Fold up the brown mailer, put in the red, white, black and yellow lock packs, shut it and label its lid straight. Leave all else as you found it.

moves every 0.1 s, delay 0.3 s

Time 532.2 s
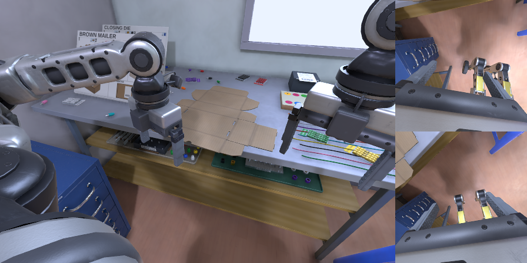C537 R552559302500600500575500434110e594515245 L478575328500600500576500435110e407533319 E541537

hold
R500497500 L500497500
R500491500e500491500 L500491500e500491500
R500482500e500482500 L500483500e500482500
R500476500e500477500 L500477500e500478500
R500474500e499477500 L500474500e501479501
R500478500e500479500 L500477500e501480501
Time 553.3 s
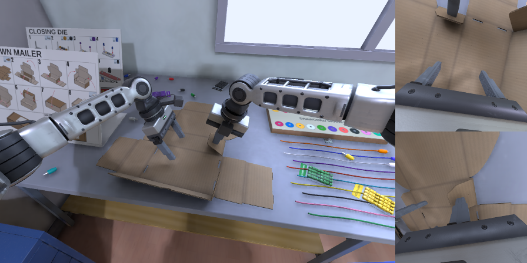C543 R515603352477596514593526475000e582538298 L480605347544589488481496402081e414558296 E502543

R485498497509469499500 L462490456491479506476
R482505497510465499500 L462496452490478506500
R482505497510464499510e494503502 L463497451491477506477
R482506497511464498500 L463497451491477506500
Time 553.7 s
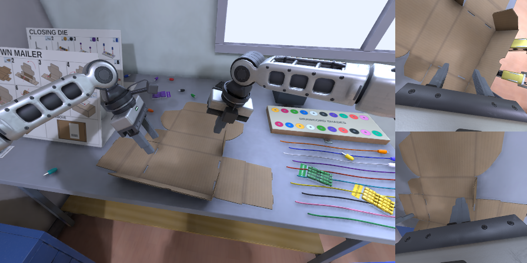C543 R512595351475596515597524508000e582535298 L464594333539591490510485402032e395553284 E502543

R483507497511465498531 L464500454491479505493
R485512497510466499500 L472518469493484504500
R488515497509467499535 L481535486495490503500
R489517497509468499500 L489535497497495501500
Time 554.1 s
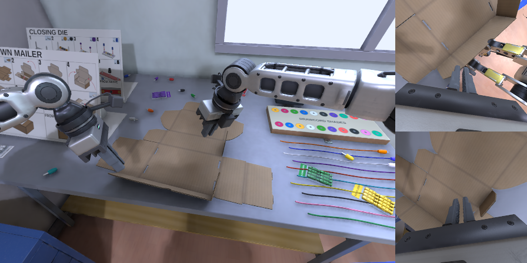C543 R504598350470594515579516560038e579537299 L448593312534594491543476413000e379547265 E502543

R490517497509471499522e493509501 L495525502
R492521497507477499500 L499513502
R495524498505483499500 L500504501
R498523498502491499500
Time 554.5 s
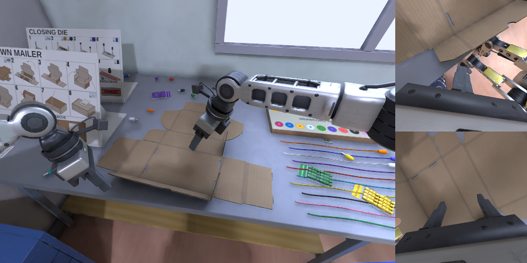C543 R499605348465593512542505591090e576542299 L442606309533594490552473419000e377548260 E502543

R500519500501497500500
R500515500
R500512500
R500510500
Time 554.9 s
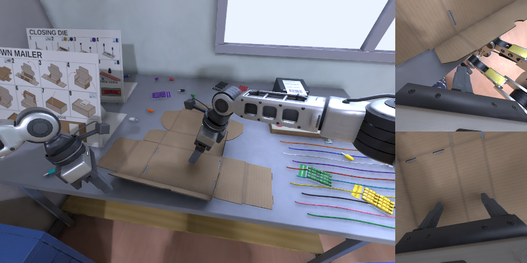C543 R498614348464593510527500596090e573547299 L442607309533594490552473419000e377548260 E502543

L500502501
hold
hold
L502500509
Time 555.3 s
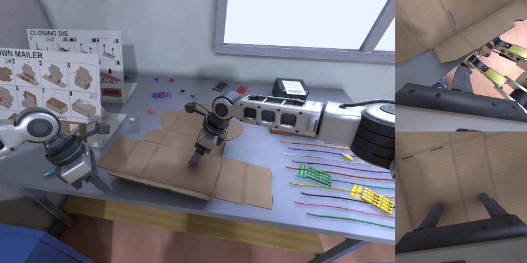C543 R498615348463592510527500596090e573548299 L442607309533594491552473419000e377549261 E502543

L503501519
L505501531
L508502539
L513502542500499500500e522509532
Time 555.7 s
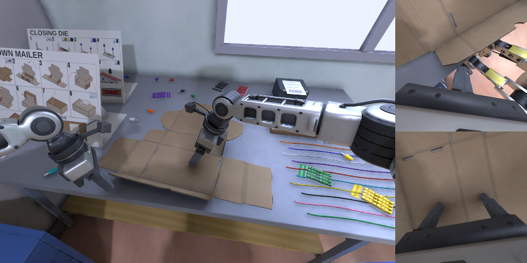C543 R498615348463592510527500596090e573548299 L443608313533594490552473419000e378550263 E502543

L518503540
L527504531
L536501520
L540500504
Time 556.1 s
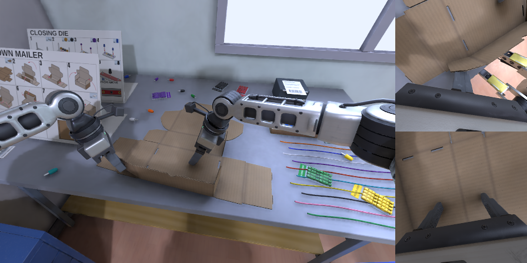C543 R498615348463592510527500596090e573548299 L448608330534594490552473419000e388554277 E502543

L538500490501500500500
L527501479
L515502473
L506502475
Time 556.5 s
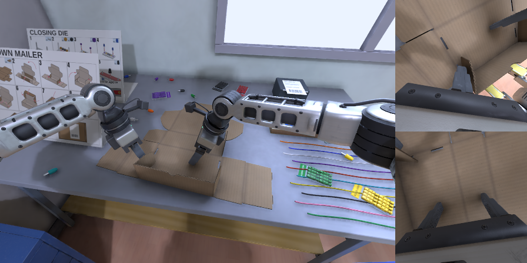C543 R498615348463592510527500596090e573548299 L464608332533594491552474419000e397558285 E502543

L503502481
L501502490
L499501498
L498497507
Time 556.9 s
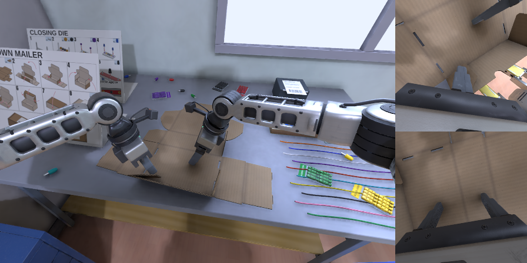C543 R498615348463592510527500596090e573548299 L469608322533594491553474419000e394559282 E502543

L496492516
L493485525
L489477531
L484470529500499501500
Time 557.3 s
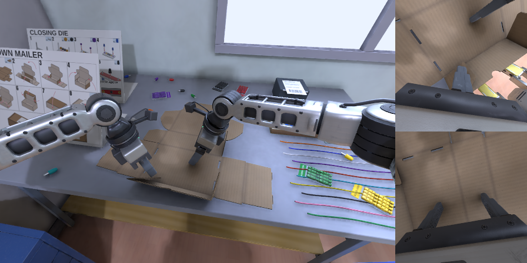C543 R498615348463592510527500596090e573548299 L468606324533594491552474419000e395558282 E502543

L479470526500495502500
L478488535501486506500e505486510
L479510547501476511500e515492516
L482523553501471513500e524498520
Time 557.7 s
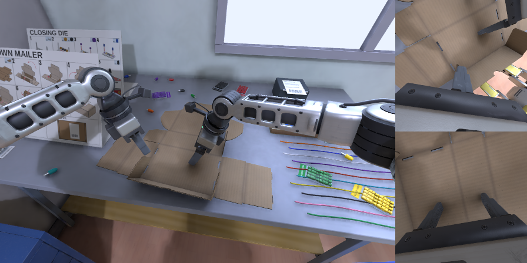C543 R498615348463592510527500596090e573548299 L461594336532594492555474421000e396553287 E502543

L482526553501470514500e530500521
L483526550501472513500e534498521
L485524544502475512500e536499519
L489523531502483508500
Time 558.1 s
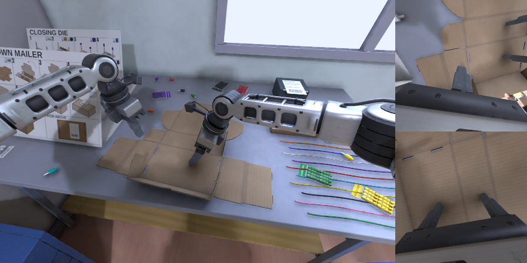C543 R498615348463592510527500596090e573548299 L453601357516599502585488449000e406551295 E502543

L494523517501491505500
L498523507501496502500
L502520503
L504514500
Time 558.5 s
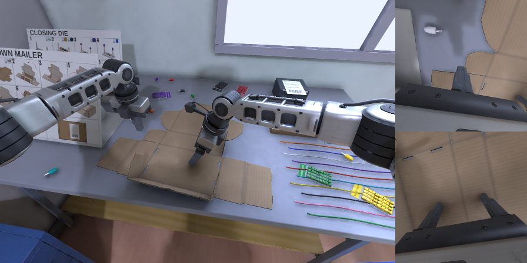C543 R498615348463592510527500596090e573548299 L448611370503600506596499473000e418551301 E502543

L508508499
L509504499
L511503498
hold
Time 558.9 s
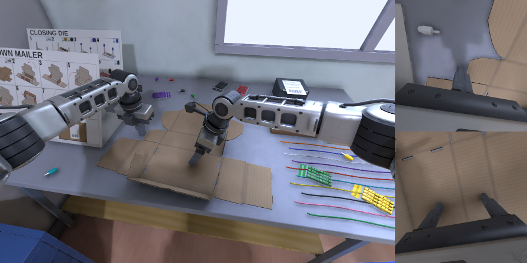C543 R498615348463592510527500596090e573548299 L449616370502600507597500474000e420554301 E502543

L509503498
L509499498
L510495498
L511489498498501494500
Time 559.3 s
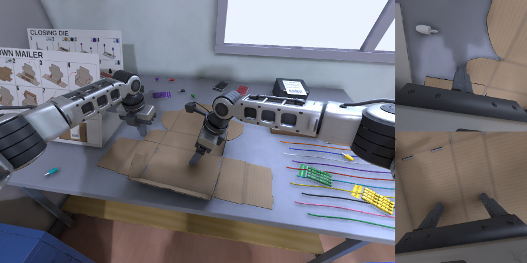C543 R498615348463593510527500596090e574548299 L450616370500600508597502474000e421554301 E502543

L513485497496501488500
L516484497494502481500
L519485496493502476500
L525488494493502475500
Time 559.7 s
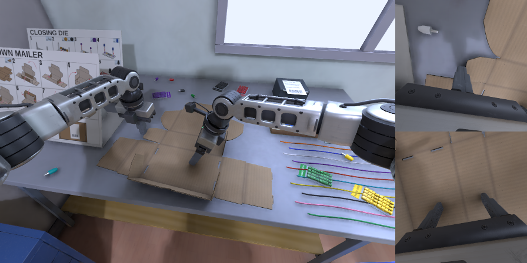C543 R498615348463593510527500596090e574548299 L451612370507600506597495475000e419553300 E502543

L530491492494502479500
L530495493
L529498493499500499500e503501500
L530503492501500504500
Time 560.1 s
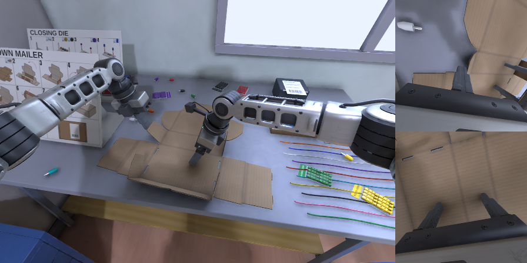C543 R498615348463592510527500596090e573548299 L459605367538593497589463474000e418554300 E502543

L529507493501500504500
L526515494500500503500
L522520495500499502500
L514521497501499502500
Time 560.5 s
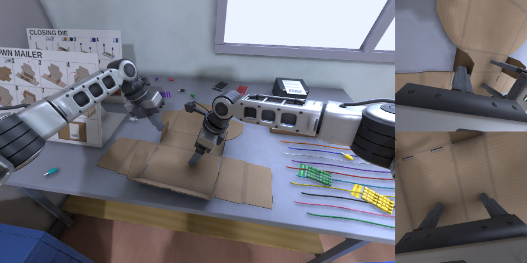C543 R498615348463592510527500596090e573548299 L472605364535593498590465474000e421555301 E502543

L508518498501500502500
L503511500
R500509500499501499495
R501503500497506498500
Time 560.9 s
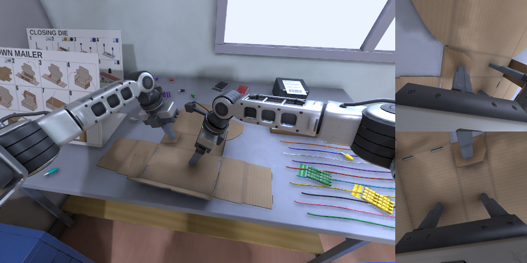C543 R498615348463592510527500596090e573548299 L479613362532595499591469474000e425558300 E502543

R503496501495514497484 L501503501
R507482500491523495500e498481504 L498497501500500501500
R508467502488530494489e494474506 L494488502501500503500
R509462503487534493500e491472506 L490474504501500504500
